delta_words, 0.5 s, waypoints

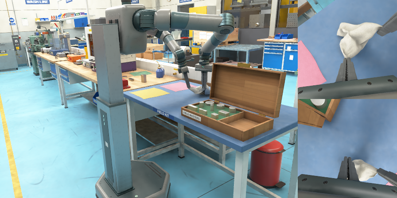R 383 469 1753, 0 100 1, -79 0 61, 3. L 287 491 1879, 26 97 2, 6 0 -100, 3. Base. Camera 566, -2 30 96, 100 5 0

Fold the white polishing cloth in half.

R left 12 up 64 near 1 ccw 6 open 2 L left 21 up 69 away 16 cw 2 tipleft 5 close 1 B500500500
